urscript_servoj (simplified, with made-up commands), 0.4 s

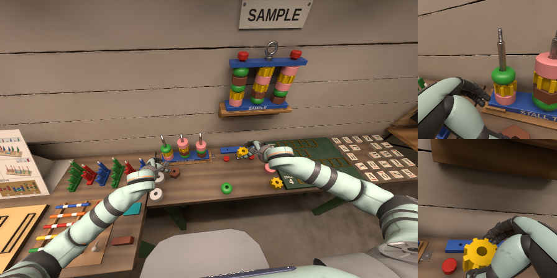R joints 21 58 -39 123 37 -69 122, 453 -207 128, 26 51 -82, 89 -46 0, 47, tips 13 10 105, 18 71 106, 3 68 106. L joints 15 35 -38 120 23 -90 133, 442 157 87, 37 -44 -82, -76 -65 1, 59, tips 13 -3 105, 18 -75 105, 3 -75 105. Torso joints 353. Base. Head -6 46. Camera 87 -8 633, 67 -7 -74, -10 -99 0
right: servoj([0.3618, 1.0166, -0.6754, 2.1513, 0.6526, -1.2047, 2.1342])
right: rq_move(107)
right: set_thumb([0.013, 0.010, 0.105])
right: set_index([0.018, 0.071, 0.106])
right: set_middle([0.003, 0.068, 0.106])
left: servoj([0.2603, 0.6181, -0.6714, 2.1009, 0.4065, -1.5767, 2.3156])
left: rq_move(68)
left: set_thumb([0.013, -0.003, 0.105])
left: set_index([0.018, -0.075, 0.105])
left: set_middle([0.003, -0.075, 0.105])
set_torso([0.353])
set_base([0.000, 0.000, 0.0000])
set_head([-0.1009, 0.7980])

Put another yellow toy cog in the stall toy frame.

right: servoj([0.5334, 0.6197, -0.7110, 2.1881, 0.7282, -1.9120, 2.4918])
right: rq_move(154)
right: set_thumb([0.015, 0.033, 0.100])
right: set_index([0.018, 0.056, 0.104])
right: set_middle([0.003, 0.058, 0.104])
left: servoj([0.2129, 0.5720, -0.7549, 2.0523, 0.2482, -1.5313, 2.3839])
set_base([0.000, 0.000, 0.0002])
